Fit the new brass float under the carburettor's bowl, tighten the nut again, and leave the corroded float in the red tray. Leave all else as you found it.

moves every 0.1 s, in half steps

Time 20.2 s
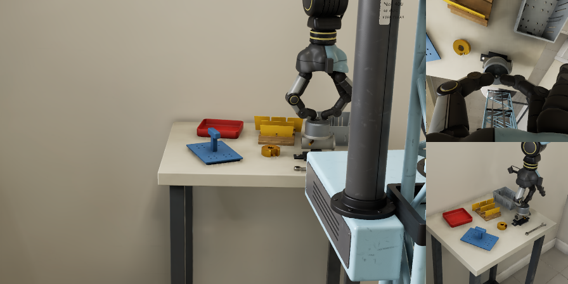C517 R563604648500600499600500505010t500482658i530625657m500516660r470625657e582451571

R501500498500598500500
R502500499500598500500
R501502498501598498500
R498500499501586498500
R498500499500550500500
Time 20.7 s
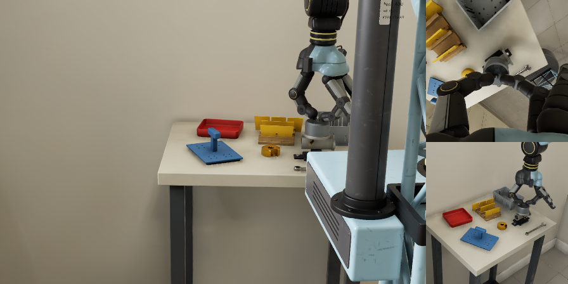C517 R563604648500600500571500430010t500482658i530625657m500516660r470625657e573451568

R500500500500516500500
hold
hold
Rt500503500m500497500
R500500500500496500500t500505500m500495500
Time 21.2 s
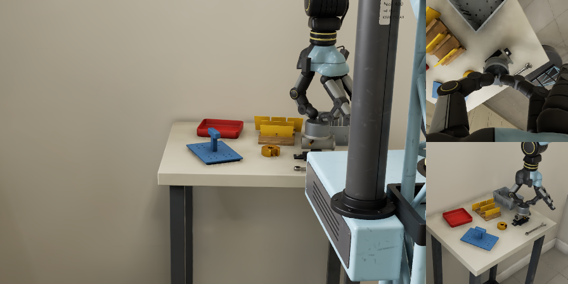C517 R563604648500600500570500428008t500483658i530625657m500515660r470625657e572451568

R500500500500494500500m500495500
R500500500500492500500t500505500m500495500
R501500498500484500500t500499499m500495500
R501500498500472500500t500501498i500499501m500497498r500499501e517498505
R501500498500444500500t500503497i500494505m500494496r500496504
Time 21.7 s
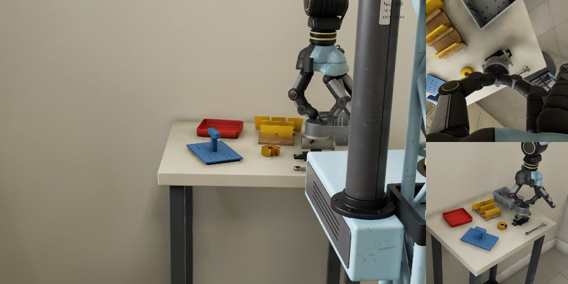C517 R563604648500600500581500441003t500484659i530624657m500511661r470625657e574451568

R502500501500418500500t500506497i500493506m500493495r500493506
R501500502500404500500i500492506r500492507
R501500502500402500500t500506497i500492506m500492496r500492506
R501500502500402500500i500492506r500492506
R499500502499402502500i500492505r500492506
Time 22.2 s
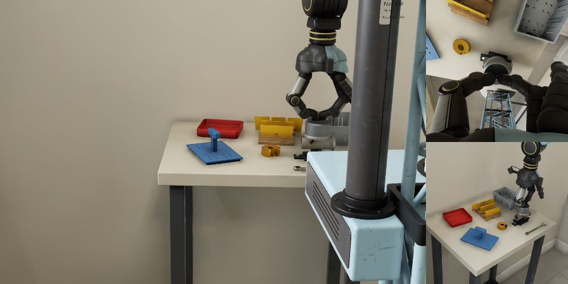C517 R563604648500600500597500524002t500485659i530612667m500511660r470613667e582451571

R499500502499402502500i500492505r500492505
R499500502500402500500i500492505
R499500502500402500500i500492505r500497502
R498500501500400500500i500492505m500492495r500495503e542504512
R498500501499400502500
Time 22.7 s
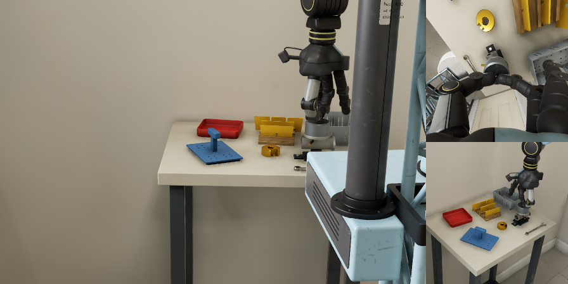C517 R563604648501600500541500591002t500485659i530600674m500511661r470604672e591451573

R498500501499398502500r500497501
R498500501500398500500i500499500r500498501
R498500499500398500500r500498501
R498500499500398500500r500496502
R498500499499396502500i500498501r500497501
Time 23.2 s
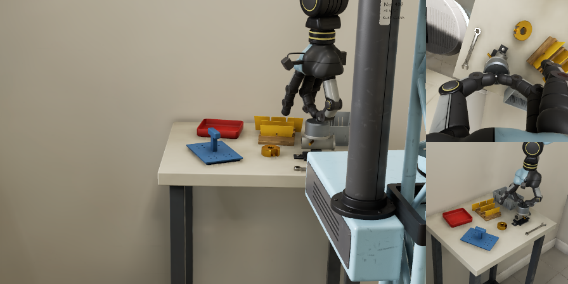C517 R563604649500600500452500588002t500485659i530598675m500511660r470599675e601452576

R498500499499396502500
R498500499500398500500i500497501r500498501
R499500498500398500500r500497501e545512516
R499500498500398500500
R499500498500398500500
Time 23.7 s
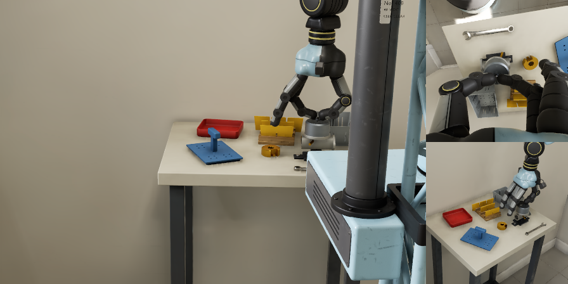C517 R563604648500600500401500513002t500485659i530595676m500511660r470595676e612455580

R499500498500398500500
R501500498498398499500e554524517
R501500498500398500500
R501498498500398500500
R501498498500398500500
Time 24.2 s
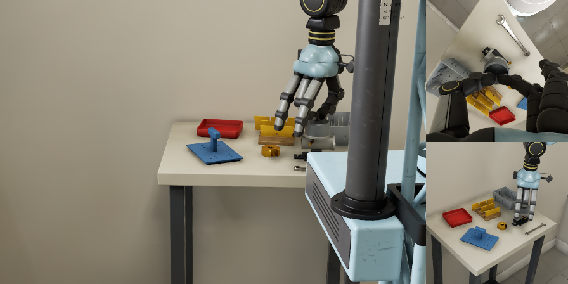C517 R563604648500600500430500428002t500485659i530595676m500511660r470595676e625461584

R502500499500400500500
R502500499500414500500
R502500501500450500500
R502500501498482499500
hold
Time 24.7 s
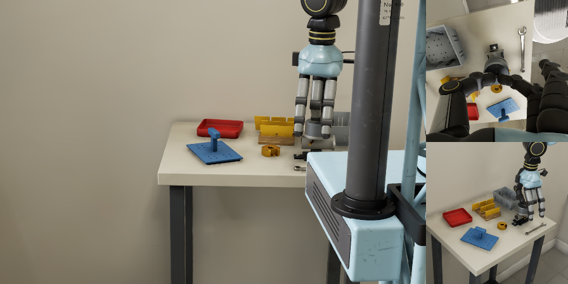C517 R563604648500600499474500404002t500485659i530595676m500511660r470595676e633466587

R500500500500502500500
hold
hold
R502500501500504500500t500504498m500494497
R502500501500508500500t500501499m500499499
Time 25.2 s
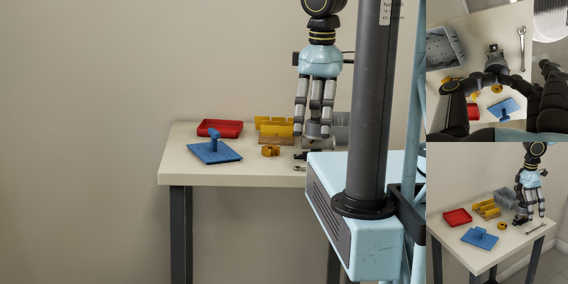C517 R563604648500600500471500404002t500485659i530595676m500511660r470595676e633465587

R500500500500516500500t500499500m500501500e498498499
R500500500500530500500
R500500500500558500500t500498500m500501500
R498498499500582500500t500498500m500502500
R498498499500598500500t500496500m500504500
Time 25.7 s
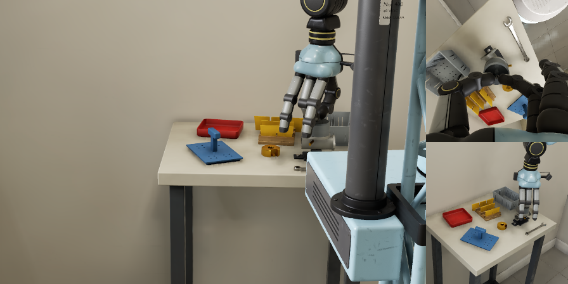C517 R563604648500600500430500428006t500484659i530595676m500513660r470595676e627462585

R499498502500602500500t500498500i500512494r500512494
R499500502500602500500i500517491m500502500r500517491
R499500502500602500500t500500499i500517490r500517490
R500500500500602500500i500516489r500516489e458482487
R500500500500602500500i500514490r500513490
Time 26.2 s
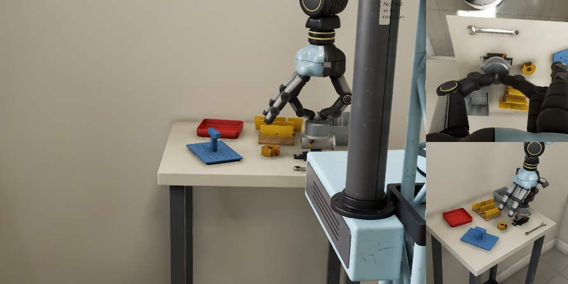C517 R562604648500600500401500514010t500482658i530616664m500516661r470617664e614456581

R500500500500602500500i500510492r500510492
R499498502500602500500i500506495
R499498502500602500500
R502500501500604500500
R502500501500604500500r500501499
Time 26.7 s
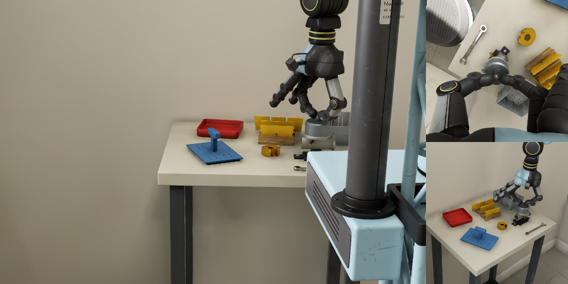C517 R563604649500600499453500588010t500482658i530625657m500516661r470624658e603453577

R502500501500602500500
R502498501500600500500
R502500499500602500500e468496489
R501500498500602500500
R502500499500602500500
